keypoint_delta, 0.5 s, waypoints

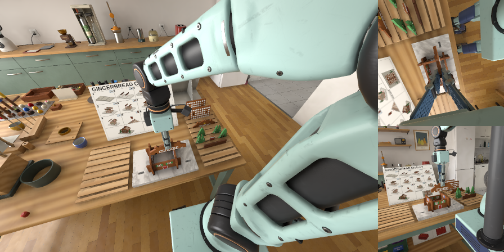R -87 411 300, 1 100 1, 28 0 -96, 7. Base. Camera 1387, 0 72 70, 100 0 0

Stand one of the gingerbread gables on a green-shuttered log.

R477531473499500492495500506 B500500500
